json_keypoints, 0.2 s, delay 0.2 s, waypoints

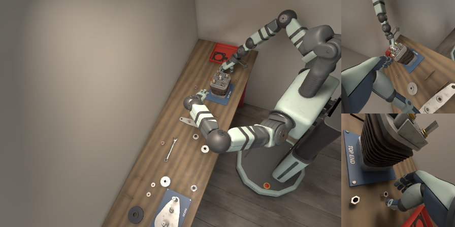R 543 -145 59, -1 0 -100, 66 75 -1, 36, tips 12 15 104, 18 64 105, 3 64 105, -11 64 102. L 460 221 249, 1 -1 -100, -25 97 -1, 81, tips 12 29 92, 18 -108 92, 3 -108 93, -11 -109 90. Base. Camera 33 679 1393, 41 -24 -88, -75 -64 -18
{"right": {"points": [544.0, -144.3, 178.9, 524.3, -165.5, 59.1, 561.3, -123.5, 58.7], "thumb": [12.1, 15.2, 104.4], "index": [17.5, 63.7, 105.2], "middle": [3.3, 63.9, 105.2], "ring": [-10.8, 64.2, 102.0]}, "left": {"points": [459.5, 221.8, 369.1, 447.6, 269.8, 248.7, 472.8, 172.4, 249.4], "thumb": [12.5, 28.8, 91.5], "index": [18.0, -107.6, 91.9], "middle": [3.3, -108.0, 93.0], "ring": [-10.7, -108.6, 89.8]}, "base": [0.0, 0.0, 0.000]}

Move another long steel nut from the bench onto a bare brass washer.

{"right": {"points": [543.0, -143.2, 155.2, 526.9, -160.3, 35.4, 556.8, -126.5, 35.0], "thumb": [12.1, 20.2, 104.4], "index": [17.5, 57.6, 105.2], "middle": [3.3, 57.9, 105.2], "ring": [-10.8, 58.2, 102.0]}, "left": {"points": [459.3, 221.6, 369.2, 447.6, 269.6, 248.8, 472.7, 172.2, 249.6], "thumb": [12.6, 28.0, 92.4], "index": [18.1, -107.4, 92.0], "middle": [3.4, -108.0, 93.0], "ring": [-10.7, -108.8, 89.7]}, "base": [0.1, 0.0, 0.000]}
